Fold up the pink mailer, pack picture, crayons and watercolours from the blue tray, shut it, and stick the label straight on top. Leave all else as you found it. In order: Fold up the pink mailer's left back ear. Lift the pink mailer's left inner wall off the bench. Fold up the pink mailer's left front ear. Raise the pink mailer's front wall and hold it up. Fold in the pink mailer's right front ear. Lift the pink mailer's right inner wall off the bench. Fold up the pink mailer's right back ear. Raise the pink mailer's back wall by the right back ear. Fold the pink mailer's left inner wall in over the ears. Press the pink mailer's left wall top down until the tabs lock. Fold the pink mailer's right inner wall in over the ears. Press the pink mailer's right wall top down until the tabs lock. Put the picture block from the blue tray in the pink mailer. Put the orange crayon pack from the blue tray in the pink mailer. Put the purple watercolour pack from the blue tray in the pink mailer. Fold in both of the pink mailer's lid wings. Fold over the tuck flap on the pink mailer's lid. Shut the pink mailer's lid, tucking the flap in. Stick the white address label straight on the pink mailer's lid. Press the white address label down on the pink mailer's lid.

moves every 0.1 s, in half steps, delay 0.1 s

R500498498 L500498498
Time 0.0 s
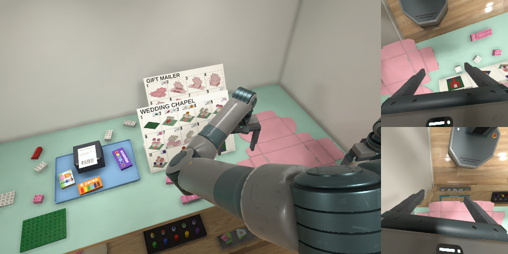C545 R658719400500600500402500482128e709674336 L544710423500600500402500482128e499649351

B500504496
B502515486
B504530473
B506544461
B507553453
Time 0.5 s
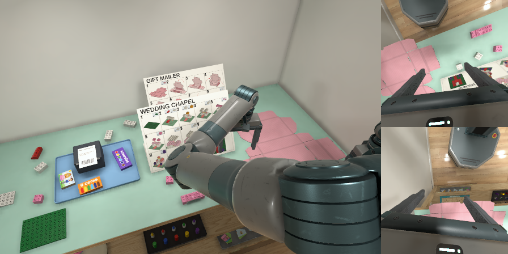C545 R657719397500600500401499487128e705674332 L545710427500600500401500487128e496649355

B509559448
B509560446
B508556448
B507547456
B505536466
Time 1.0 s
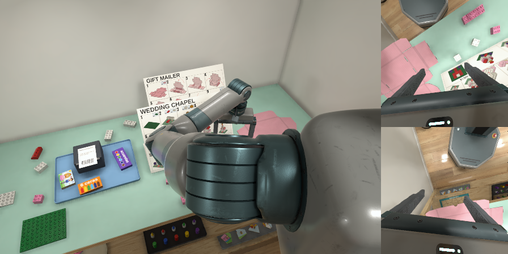C545 R646719386500600500400500506128e683674313 L541711437500600500400500506128e482649376

B503523479
hold
hold
hold
hold
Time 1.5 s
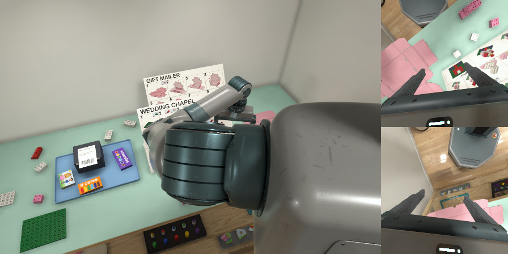C545 R644719384500600500401500511128e674674308 L542710440500600500401500511128e478649384

hold
hold
hold
R497498499500498500500
R494496502501496502500
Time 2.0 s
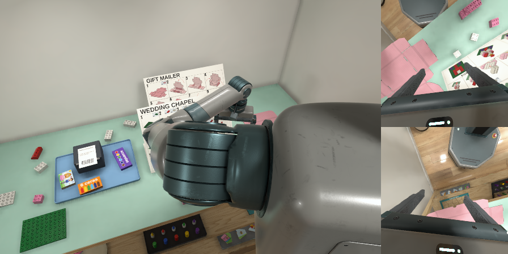C545 R644719384500600500401500511128e674674308 L542711440500600500401500511128e478649383

R488496509501492502500
R478492515501488504500
R470490521502482506500e502492532
R463488526501478508500e505490539
R456486531501472508500e505486545
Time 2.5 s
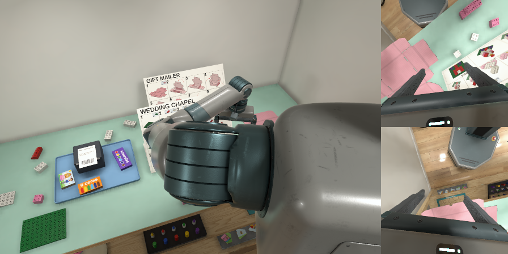C545 R640718387498600500400498503128e674674311 L542710440500600500401500511128e478649383

R451484533502468510500e502486553
R445482535502464510500e502482558
R441478536503460512500e501480562
R437474541503458512500e502476568
R434472539503454512500e501472573
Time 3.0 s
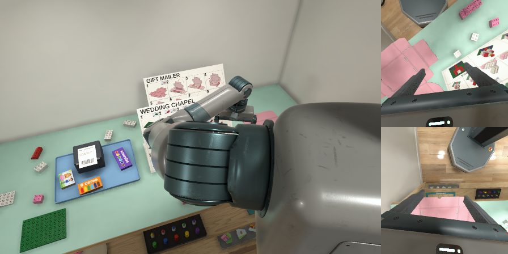C545 R629714395490600500403491477128e675670322 L542710440500600500401500511128e478649383

R434468539503450512500e503466578
R433466538503448512500e502460581
R435464537503446512500e503454583
R436462534503446512500e504448585
R440458533502444510500e504444585
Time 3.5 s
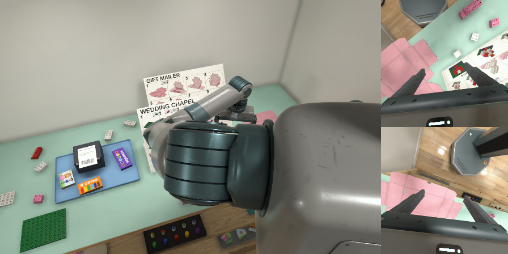C545 R615708404483598496420484443128e675663338 L542710440500600500401500511128e478649383

R445456531502444510500e502438585
R451456528502444510500e502432585
R457454528501446508500e503424583
R464454528501446508500e503418583
R472452526500448506500e502414579
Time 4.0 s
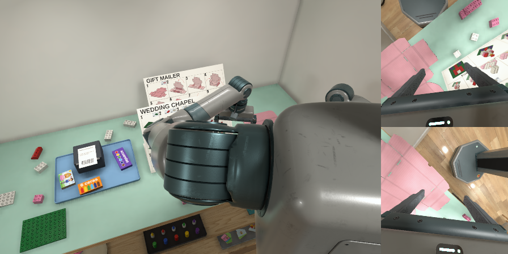C545 R604699411480597489451480415128e676650356 L542710440500600500401500511128e478649383

R480450525500450506500e502410575
R487448527500452506500e502404570
R496446527500456506500e503400566
R503446529500458504500e501396562
R508444531500462504500e501394556
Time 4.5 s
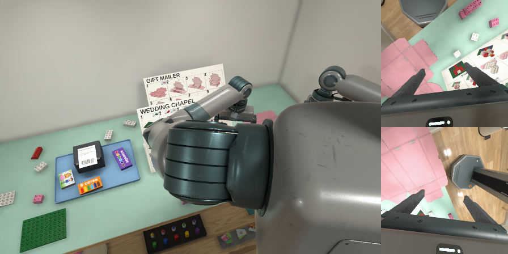C545 R601689417481596482486479403128e677630372 L542710440500600500401500511128e478649383

R516440535500464504500e499392550
R521438537500468504500e498392544
R526436539501472504500e498392538
R529434540503474503500e497392531
R532432541503478503500e495396526
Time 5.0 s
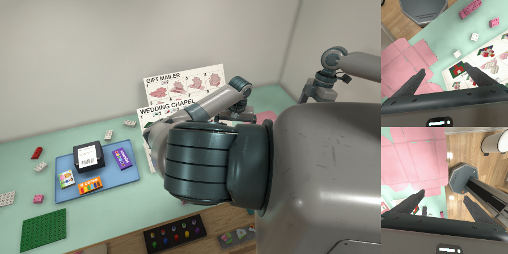C545 R605677425484596477511479403128e678607382 L542711440500600500401500511128e478649383

R534430542506480504500e499398518
R536430542506484504500e497400514
R537428543508486503500e496400510
R539428543508488503500e494408507
R539426543509490505500e494410502
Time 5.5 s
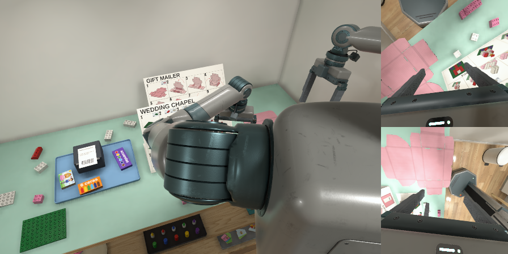C545 R612662434484596479525483405128e679584385 L542710440500600500401500511128e478649383

R538428541510492504500e496422500
R537430539510492504500e496426495
R534432536510494503500e493432494
R533436534510494503500e490436496
R530440531510496503500e491446495
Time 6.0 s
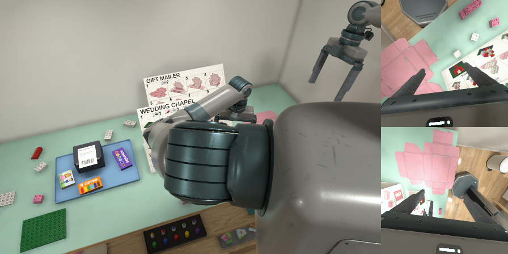C545 R620647444482597484531491405128e679566384 L542710440500600500401500511128e478649383

R528444527510496503500e493454494
R524450523510498503500e495460493
R520456518509498501500e495466493
R517464515507498501500e492472497
R513472510e492480497
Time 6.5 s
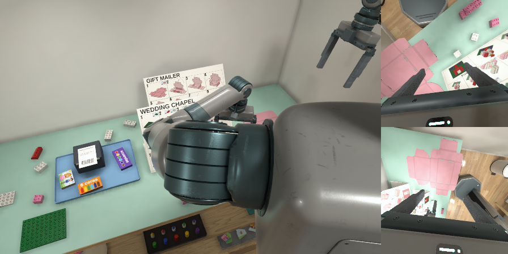C545 R626637449480598491534498406128e679555382 L542710440500600500401500511128e478649383

R509478507504500500500
R505488502
hold
hold
hold
hold
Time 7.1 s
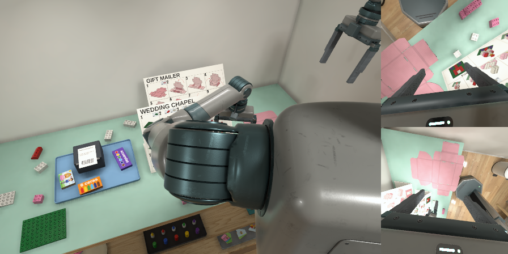C545 R628634451480598493534500406128e679551381 L542710440500600500401500511128e478649383

R499496496
R500496494
R500494494
R500496494
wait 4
L504496499
L509490501
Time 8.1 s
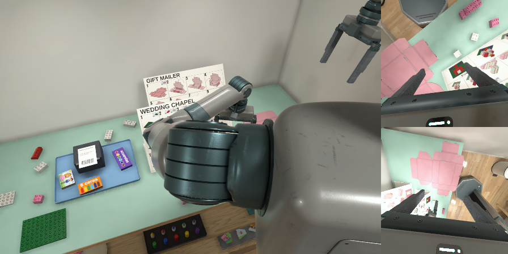C545 R628633451480598493534500406128e679551380 L542710440500600500401500511128e478649383

L519482503501502497500e509484518
L526474507500502496500e510474526
L534468510500502494500e511464532
L543460511500502494500e518458538
L550452512500502494500e522450543
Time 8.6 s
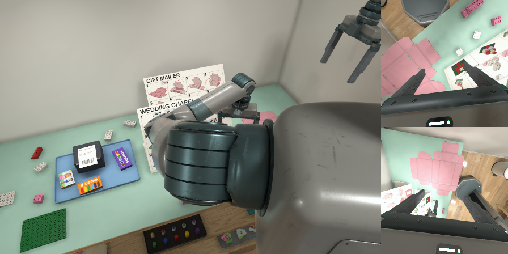C545 R628633451480598493534500406128e679551380 L546707441502600500401502512128e479645387

L555444513500502494500e523442547
L557438514500500494500e525432550
L557432514499500492500e523422553
L557426514e525414552
L555422513498496494500e527408552
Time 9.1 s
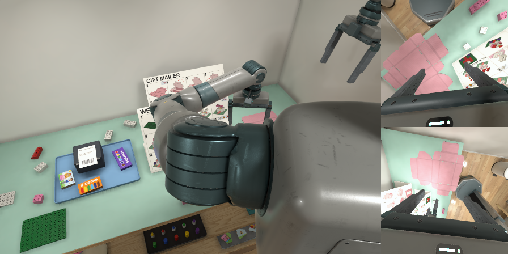C545 R628633451480598493534500406128e679551380 L558696444506600500401506513128e483633396

L552418511498494494500e529400551
L545418510497492497500e528394547
L539414510497492497500e526386543
L530414511497488499500e526386537
L524412512497486499500e525384531
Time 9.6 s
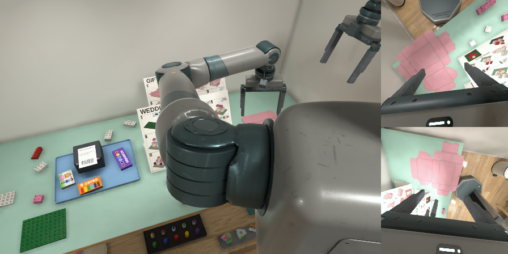C545 R628633451480598493534500406128e679551380 L569679447509600499401509509128e488611407

L518412512497484499500e525386524
L514412514498482501500e525384518
L508412514498480501500e522386513
L502414516498478501500e520388507
L499416518500476500500e520396503
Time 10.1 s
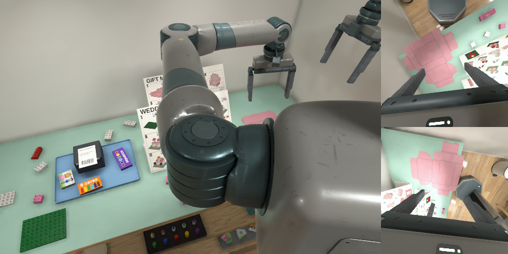C545 R628633451480598493534500406128e679551380 L573661450509600498400509496128e492585412

L496420517500476500500e521402498
L493424516500476500500e519412494
L491428516502478499500e516418491
L491434516502480499500e515426490
L493442514502482499500e513438488
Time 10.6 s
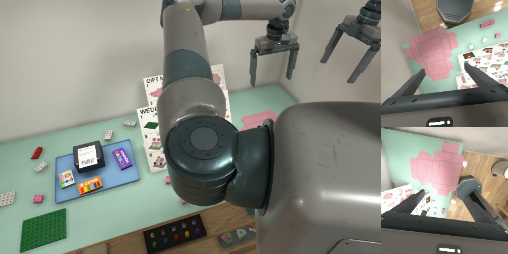C545 R628633451480598493534500406128e679551380 L573644455509600500403509479128e494563411

L492450512502484499500e513450490
L493458509502486499500e512462491
L494468507502490499500e510474494
L494478502502494499500
hold
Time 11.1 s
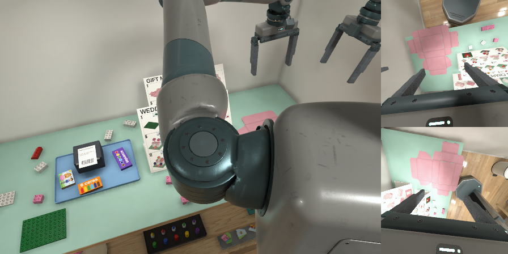C545 R628633451480598493534500406128e679551380 L572634458510599502406510468128e495551408

hold
hold
L499498498
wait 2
R499504496 L499504496
R499512496e490518508 L499512496e508518503
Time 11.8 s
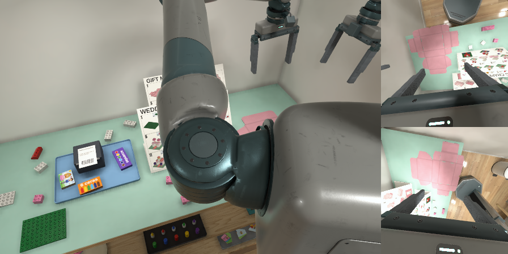C545 R628633451480598493534500406128e679551380 L571633458510599503406510467128e495550408

R499522496e490530508 L499522496e508528503
R497530499e490540508 L499530496e507540501
R497536499e492548507 L497538499e507548501
R499546498e492556507 L497546499e508556503
R499554496e494562507 L497554499500498500500e508562503
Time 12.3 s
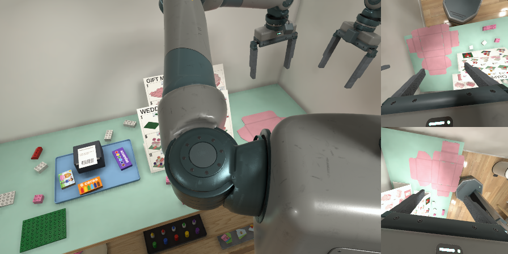C545 R628639451480598493534500406128e679556380 L571639458510599503406510467128e495555408

R499562496e495566509 L499562496e506568504
R499562496e493566509 L499562496e506566504
R499556498e492562507 L499556496e506562504
R499550498e492558507 L499550496e507558501
R499548496e492558507 L499548496e507558501
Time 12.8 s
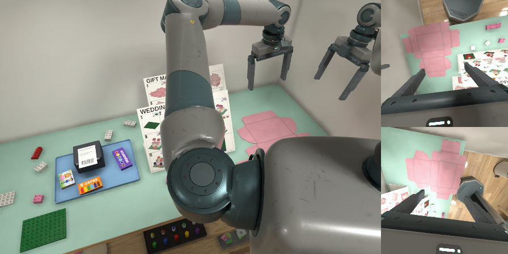C545 R628653451480598493534500406128e679568380 L571652458510599503407510466128e495567408

R499550496e492560507 L499550496e507560501
R499554496e492564507 L499554498e506564504
R499552498e492562507 L499554498e506562504
R499550498e492558507 L499550498e506560504
R499548496e492556507 L497546497e505556502
